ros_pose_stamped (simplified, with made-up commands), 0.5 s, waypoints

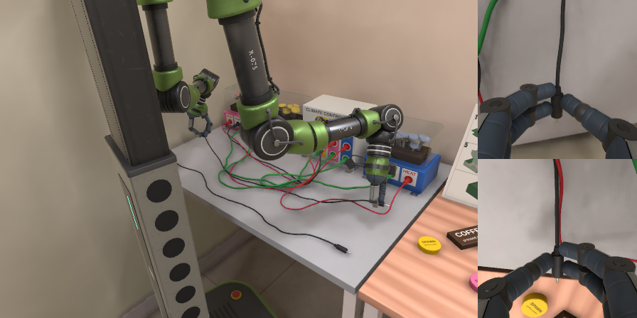R 428 -318 80, 11 0 -99, 85 51 10, 5, tips 0 -12 144, 12 10 145, -12 11 146. L 243 452 77, 6 1 -100, -99 16 -6, 6, tips 0 12 144, 12 -10 146, -12 -12 145. Base. Camera -267 -834 701, 41 77 -49, 85 -51 -10
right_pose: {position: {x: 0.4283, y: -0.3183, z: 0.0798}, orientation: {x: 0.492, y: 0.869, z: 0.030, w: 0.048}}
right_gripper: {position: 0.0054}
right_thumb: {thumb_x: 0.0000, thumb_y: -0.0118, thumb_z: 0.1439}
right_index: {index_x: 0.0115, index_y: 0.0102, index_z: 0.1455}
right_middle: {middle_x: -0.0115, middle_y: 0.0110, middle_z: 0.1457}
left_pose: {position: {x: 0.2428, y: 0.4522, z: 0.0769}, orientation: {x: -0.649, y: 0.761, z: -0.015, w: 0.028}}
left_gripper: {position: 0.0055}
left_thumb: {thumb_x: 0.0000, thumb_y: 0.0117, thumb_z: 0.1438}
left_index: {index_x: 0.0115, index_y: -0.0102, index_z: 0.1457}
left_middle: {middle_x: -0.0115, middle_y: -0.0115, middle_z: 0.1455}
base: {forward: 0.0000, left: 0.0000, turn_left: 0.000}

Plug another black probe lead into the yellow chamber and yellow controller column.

right_pose: {position: {x: 0.4876, y: -0.2313, z: 0.1253}, orientation: {x: 0.297, y: 0.952, z: 0.057, w: 0.044}}
right_gripper: {position: 0.0000}
right_thumb: {thumb_x: 0.0000, thumb_y: 0.0072, thumb_z: 0.1346}
right_index: {index_x: 0.0115, index_y: -0.0044, index_z: 0.1390}
right_middle: {middle_x: -0.0115, middle_y: -0.0050, middle_z: 0.1391}
left_pose: {position: {x: 0.3347, y: 0.4086, z: 0.0898}, orientation: {x: -0.487, y: 0.871, z: -0.053, w: 0.035}}
left_gripper: {position: 0.0004}
left_thumb: {thumb_x: 0.0000, thumb_y: -0.0063, thumb_z: 0.1349}
left_index: {index_x: 0.0115, index_y: 0.0044, index_z: 0.1394}
left_middle: {middle_x: -0.0115, middle_y: 0.0034, middle_z: 0.1391}
base: {forward: -0.0001, left: -0.0001, turn_left: 0.000}
